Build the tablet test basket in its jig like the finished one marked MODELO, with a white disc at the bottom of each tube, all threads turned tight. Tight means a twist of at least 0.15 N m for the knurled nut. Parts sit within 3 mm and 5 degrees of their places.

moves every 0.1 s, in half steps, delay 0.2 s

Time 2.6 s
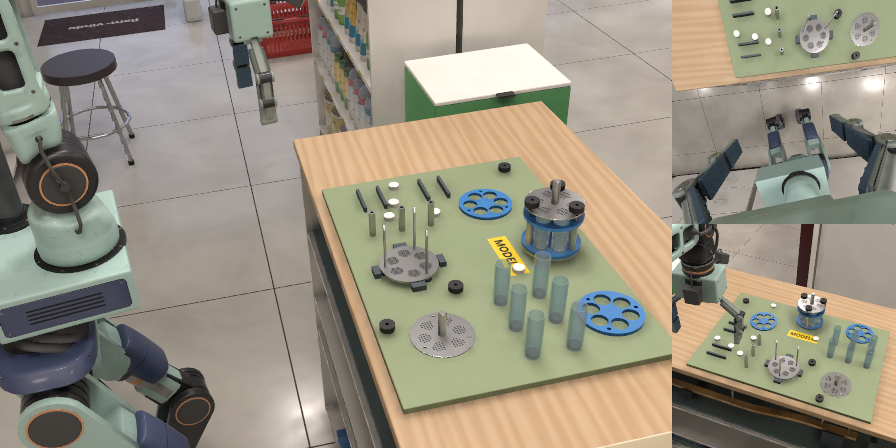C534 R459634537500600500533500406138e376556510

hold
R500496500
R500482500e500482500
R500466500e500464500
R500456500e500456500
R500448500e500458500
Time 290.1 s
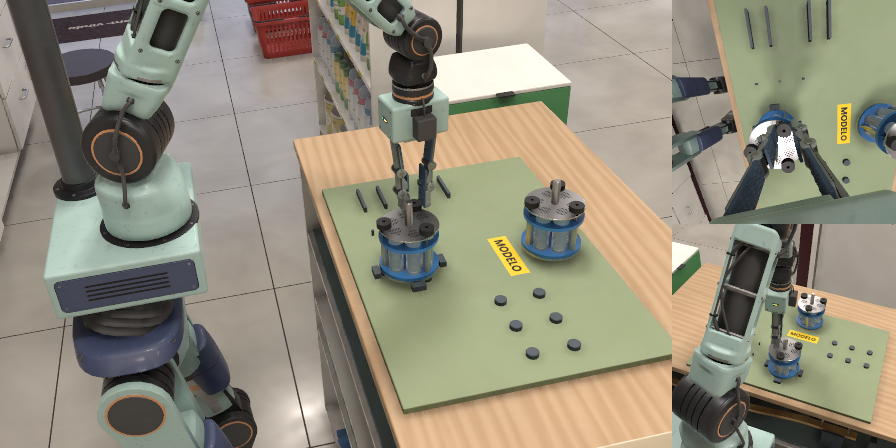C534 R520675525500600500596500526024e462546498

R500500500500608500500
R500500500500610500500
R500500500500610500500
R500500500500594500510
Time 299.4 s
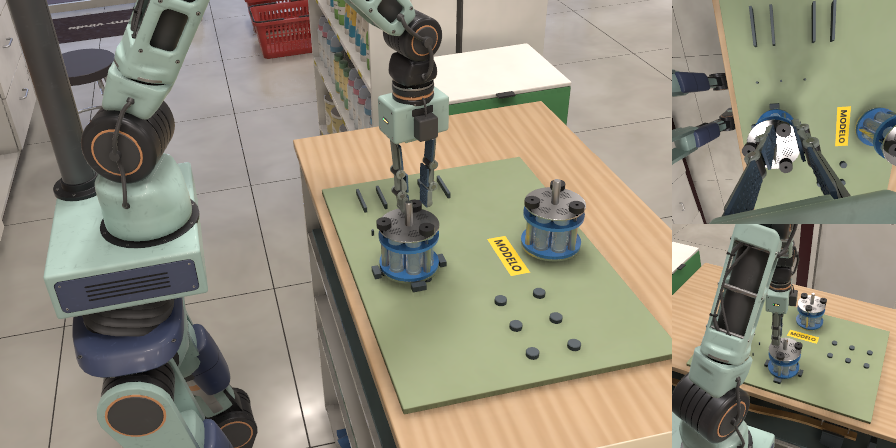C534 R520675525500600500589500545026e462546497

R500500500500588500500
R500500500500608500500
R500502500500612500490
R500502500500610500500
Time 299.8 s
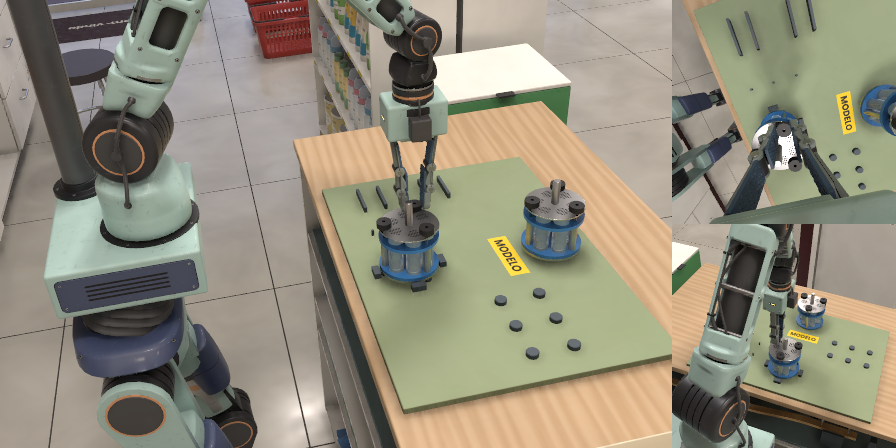C534 R520675525500600500600500506022e461545499

R500502500500610500500
R500502500500608500500
R500502500500592500510
R500502500500518500508
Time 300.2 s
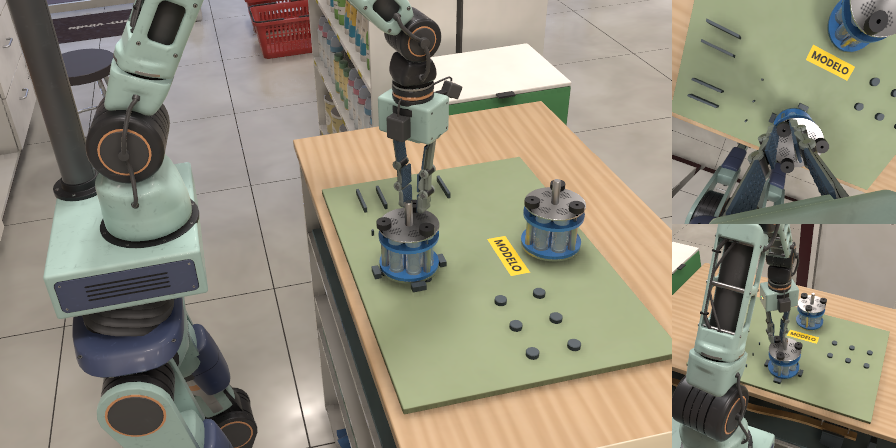C534 R520675525500600500572500431022e460545504

R500500500500434500500
R500500500500398500500
R500500500500390500500
R502500500500390500500
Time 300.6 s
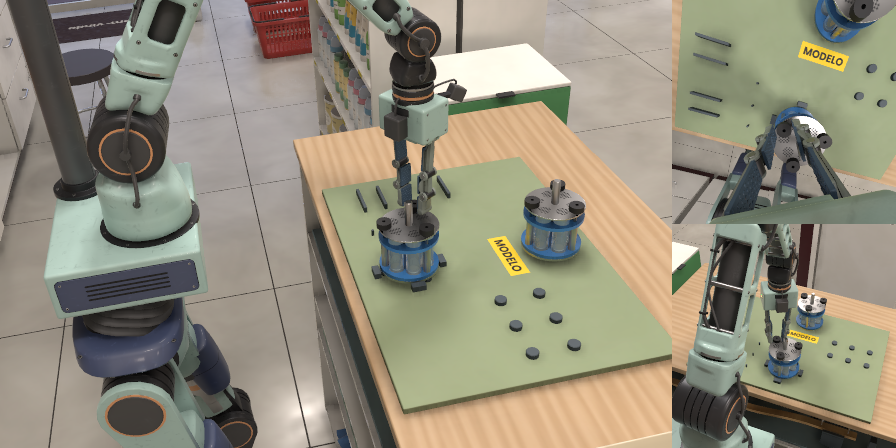C534 R520675525500600500569500427030e460545505

R502500500500388500500e510504468
R500500500500390500500
R500498500500398500485
R500500500500438500500
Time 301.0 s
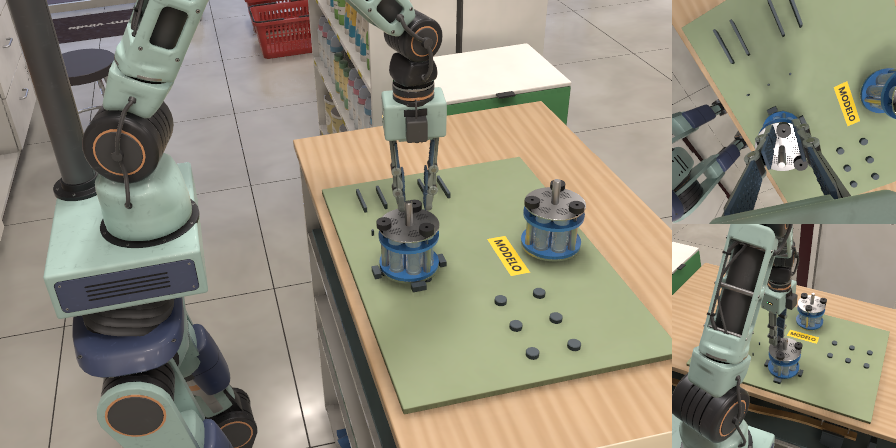C534 R520675525500600500600500502030e461546499

R500500500500488500500
R500500500500544500500
R500500500500588500500
R500500500500606500500
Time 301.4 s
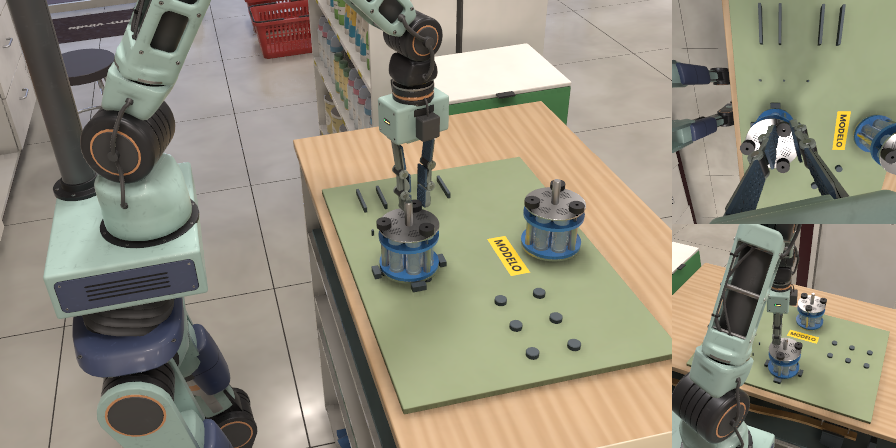C534 R520675525500600500589500546023e462546496

R500500502500610500490
R500500502500610500500
R500502502500610500500
R500502502500608500500
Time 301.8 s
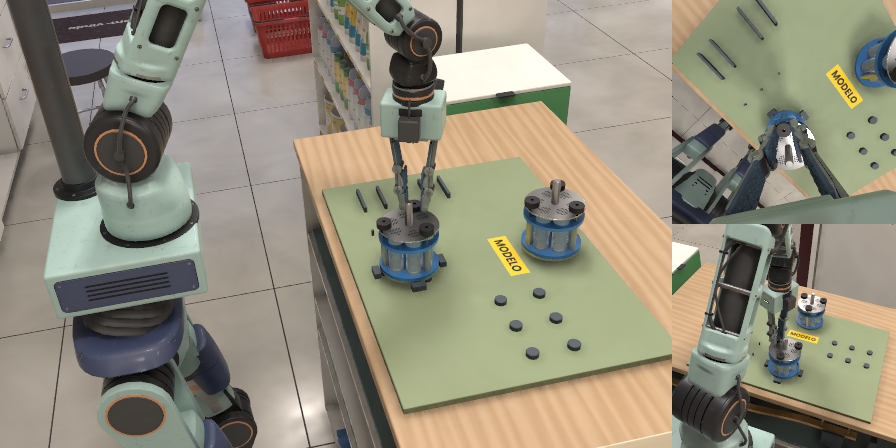C534 R520675525499600500597501475022e461545501

R500502500500594500510
R502500500500518500508
R500500500500434500500
R500500498500396500500
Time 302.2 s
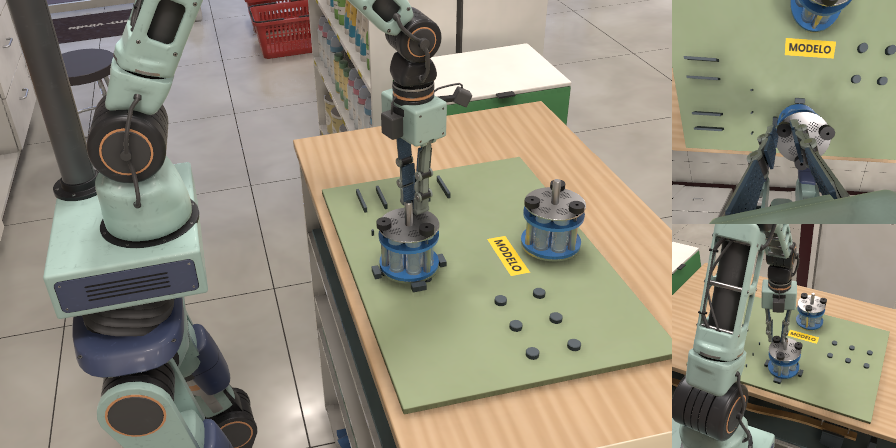C534 R520675525499600500549500413029e460545506

R500500500500388500500
R500500500500388500500
R500500500500392500500
R500500500500392500500
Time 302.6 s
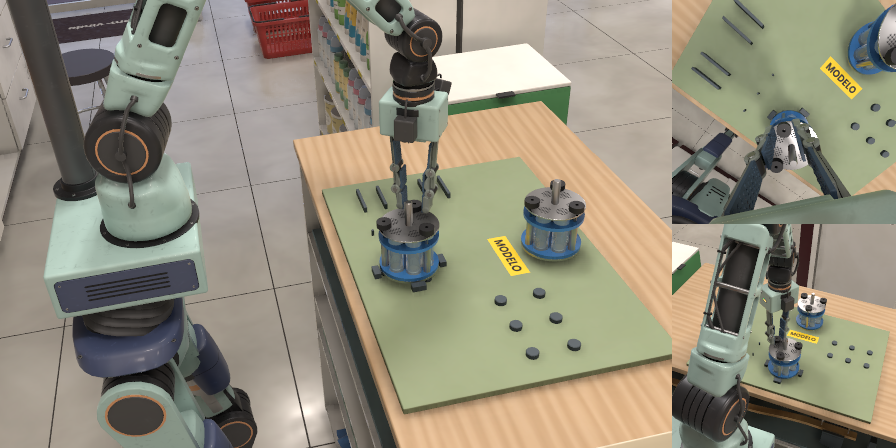C534 R520675525499600500596501471030e461545502

R500500500500398500485
R500500500500436500500
R500500500500488500500
R500500500500546500500
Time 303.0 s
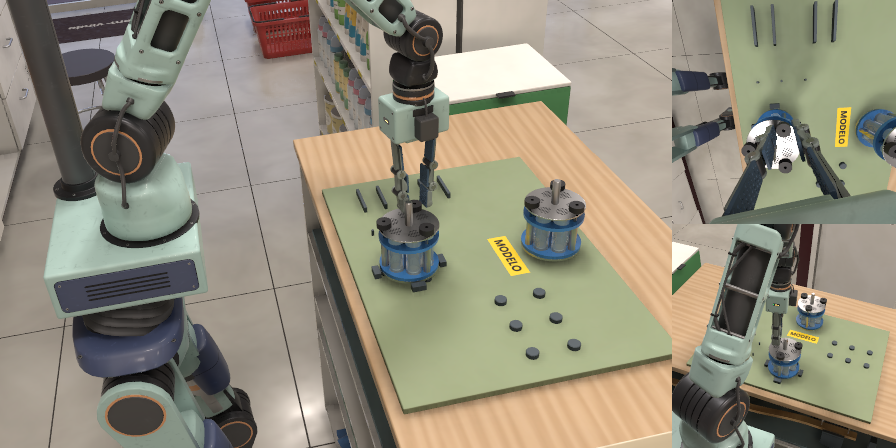C534 R520675525499600500589501546026e462546497

R500500500500588500500
R500500500500606500500
R500500500500610500490
R500500500500612500500
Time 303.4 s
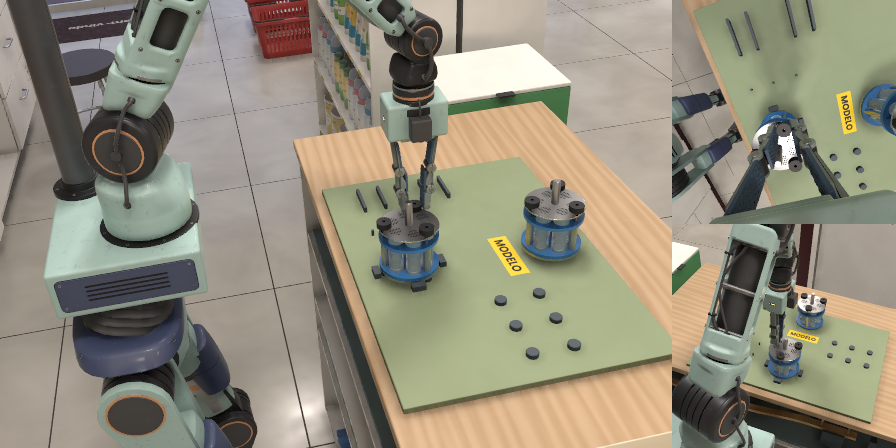C534 R520675525499600500600501507023e462546498

R500500500500610500500
R500500500500608500500
R500500500500596500510
R500500500500516500507
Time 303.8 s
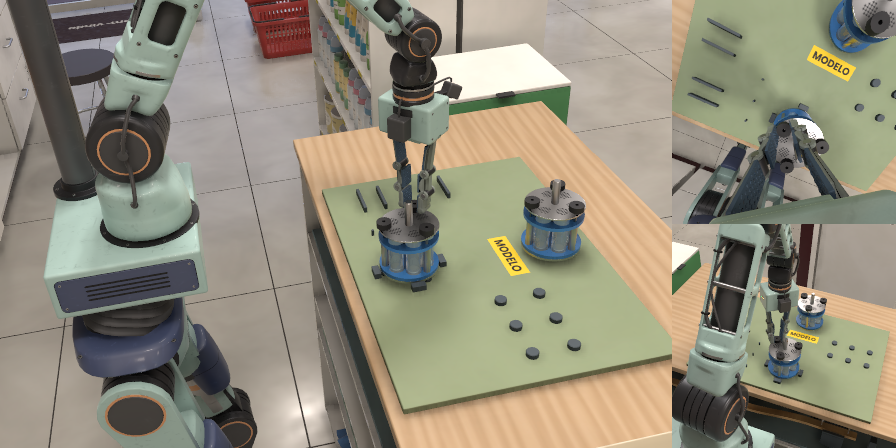C534 R520675525499600500572501430023e460545504

R500500500500434500500
R500500498500396500500
R500500500500390500500
R500500500500388500500
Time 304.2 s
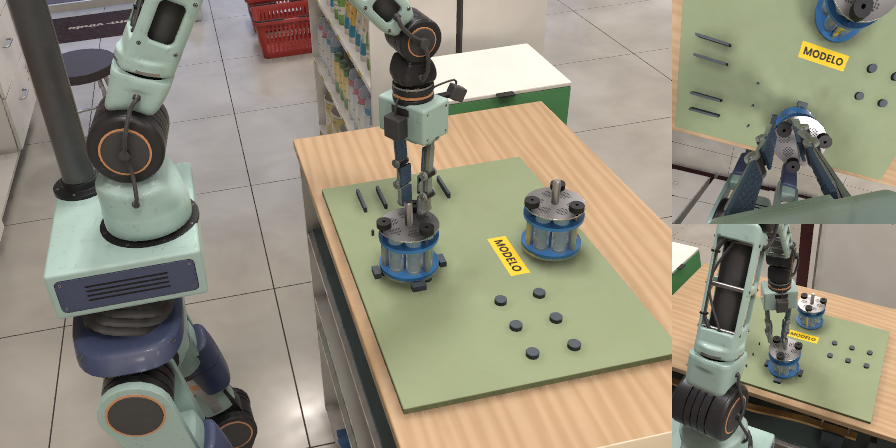C534 R520675525500600500575500434030e460545505

R502500500500390500500
R502500500500390500500
R500500500500398500500
R500500500500436500500
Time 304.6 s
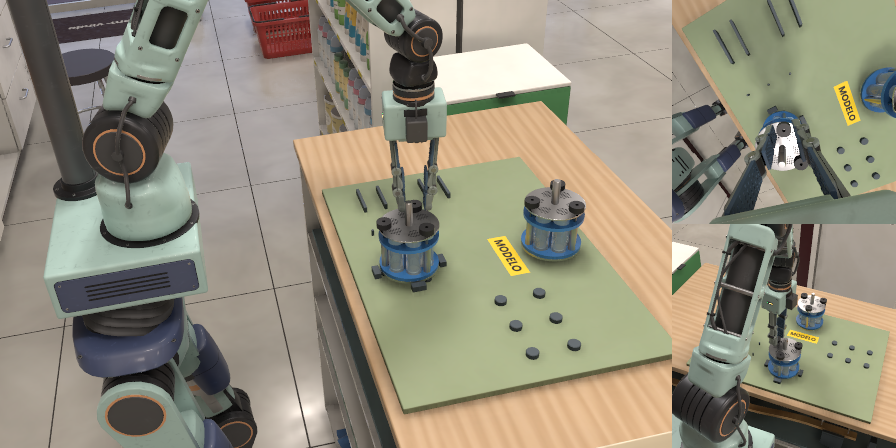C534 R520675525499600500599501512030e461545500

R500500500500478500500
hold
hold
R500500500500502500485
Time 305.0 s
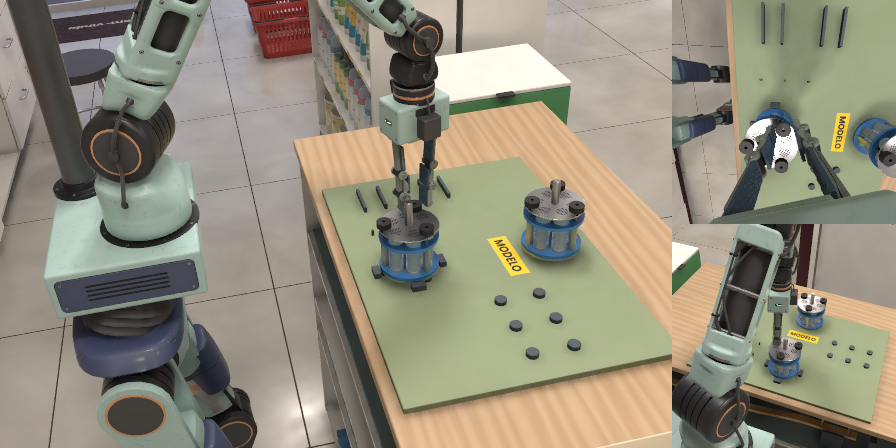C534 R521675525499600500587501549030e462546496

R500500500500510500500
R500500500500548500500
R500500502500588500500
R500500502500604500500
R500500502500610500500
